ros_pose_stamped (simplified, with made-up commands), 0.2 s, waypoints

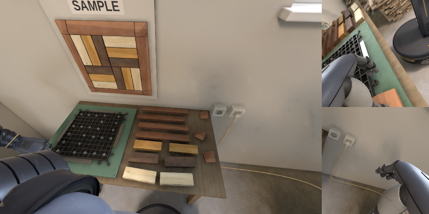R 379 -365 384, 0 0 -100, 100 0 0, 96, tips 15 -12 123, 21 106 124, 4 106 125, -13 107 122, -28 104 102. L 121 623 42, 1 -1 -100, -31 95 -1, 67, tips 14 -4 124, 24 -85 125, 6 -85 125, -10 -40 66, -22 -39 60. Base. Head 24 47. Camera 121 27 656, 62 28 -73, 41 -91 0
right_pose: {position: {x: 0.3793, y: -0.3648, z: 0.3844}, orientation: {x: -0.707, y: -0.707, z: -0.001, w: 0.001}}
right_gripper: {position: 0.0960}
right_thumb: {thumb_x: 0.0149, thumb_y: -0.0120, thumb_z: 0.1231}
right_index: {index_x: 0.0211, index_y: 0.1056, index_z: 0.1242}
right_middle: {middle_x: 0.0039, middle_y: 0.1063, middle_z: 0.1253}
right_ring: {ring_x: -0.0125, ring_y: 0.1067, ring_z: 0.1216}
right_little: {little_x: -0.0282, little_y: 0.1044, little_z: 0.1022}
left_pose: {position: {x: 0.1214, y: 0.6233, z: 0.0422}, orientation: {x: -0.157, y: 0.988, z: -0.006, w: 0.006}}
left_gripper: {position: 0.0668}
left_thumb: {thumb_x: 0.0142, thumb_y: -0.0037, thumb_z: 0.1240}
left_index: {index_x: 0.0237, index_y: -0.0854, index_z: 0.1255}
left_middle: {middle_x: 0.0064, middle_y: -0.0855, middle_z: 0.1255}
left_ring: {ring_x: -0.0101, ring_y: -0.0400, ring_z: 0.0659}
left_little: {little_x: -0.0217, little_y: -0.0388, little_z: 0.0597}
base: {forward: 0.0000, left: 0.0000, turn_left: 0.000}
head: {pan: 0.419, tilt: 0.820}

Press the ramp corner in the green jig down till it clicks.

right_pose: {position: {x: 0.3805, y: -0.3602, z: 0.3856}, orientation: {x: -0.707, y: -0.707, z: 0.000, w: 0.000}}
left_pose: {position: {x: 0.1201, y: 0.6240, z: 0.0310}, orientation: {x: -0.156, y: 0.988, z: -0.019, w: 0.003}}
left_gripper: {position: 0.0512}
left_thumb: {thumb_x: 0.0152, thumb_y: -0.0097, thumb_z: 0.1240}
left_index: {index_x: 0.0237, index_y: -0.0854, index_z: 0.1254}
left_middle: {middle_x: 0.0064, middle_y: -0.0856, middle_z: 0.1255}
left_ring: {ring_x: -0.0102, ring_y: -0.0402, ring_z: 0.0656}
left_little: {little_x: -0.0215, little_y: -0.0388, little_z: 0.0597}
